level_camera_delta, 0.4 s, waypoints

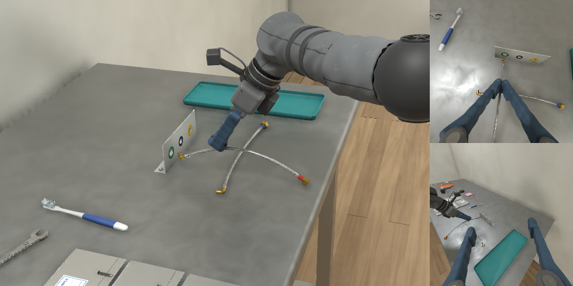R 139 333 1297, -86 38 -35, -44 -18 88, 124. L -22 560 981, -49 85 19, 36 0 93, 0. Camera 1495, -3 50 87, 100 5 0

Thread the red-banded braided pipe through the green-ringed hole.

L500500500500500500501
